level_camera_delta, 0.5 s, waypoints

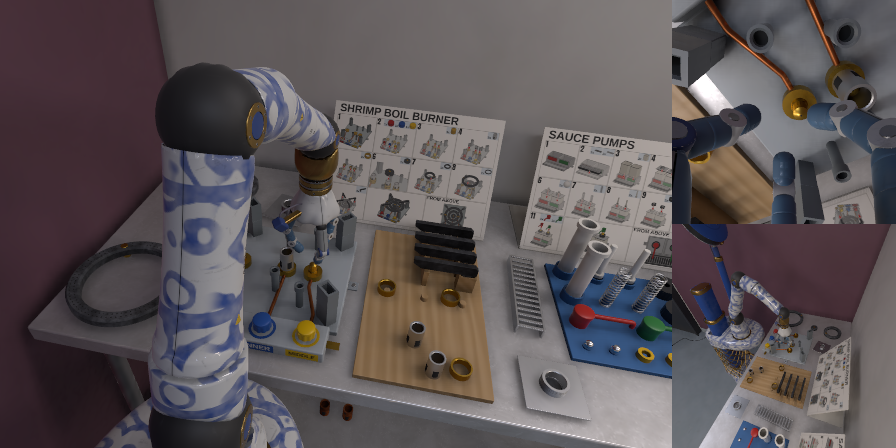R -11 580 643, 0 100 1, -34 -1 94, 39, tips 0 -27 146, 24 14 146, -24 14 146. Base. Camera 701, 4 62 78, 100 -6 0

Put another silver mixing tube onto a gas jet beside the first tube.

R656501393499458499499t500500500i500500500m500500500 B500500500
